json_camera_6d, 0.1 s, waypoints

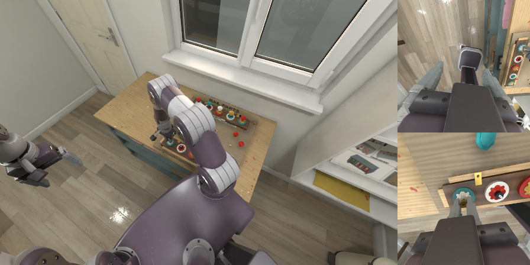R -182 44 923, 0 54 84, 87 41 -26, 17. L -451 129 493, 0 54 84, 73 -57 37, 94. Base. Head -43 57. Camera 880, 0 -54 -84
{"right": {"position": [-0.182, 0.044, 0.923], "rotation": [0.488, -0.732, 0.476, 0.873, 0.411, -0.263], "gripper": 0.017}, "left": {"position": [-0.451, 0.129, 0.493], "rotation": [-0.678, -0.619, 0.397, 0.735, -0.571, 0.366], "gripper": 0.094}, "base": [0.000, 0.000, 0.000], "head": [-0.745, 1.001]}

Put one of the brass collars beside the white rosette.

{"right": {"position": [-0.182, 0.050, 0.933], "rotation": [0.497, -0.730, 0.469, 0.868, 0.421, -0.264], "gripper": 0.011}, "left": {"position": [-0.451, 0.129, 0.494], "rotation": [-0.678, -0.619, 0.396, 0.735, -0.571, 0.366], "gripper": 0.094}, "base": [0.000, 0.000, 0.001], "head": [-0.738, 0.999]}
